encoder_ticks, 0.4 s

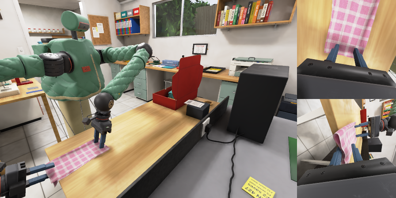R joints 73 102 -107 101 -8 63 -29, 491 -639 12, 34 89 -31, 11 29 95, 31. L joints 98 -14 -112 85 107 -51 -20, 567 -448 16, -11 -27 -96, -93 37 0, 46. Torso joints 576. Base. Camera 1003 -838 468, -36 85 -39, 92 38 -2
2884,3204,836,3198,1956,2761,1722,31,3163,1894,779,3012,3260,1467,1822,46,576,0,0,2048

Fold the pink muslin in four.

2883,3203,835,3198,1957,2761,1722,21,3161,1893,777,3010,3260,1466,1821,46,576,0,0,2048
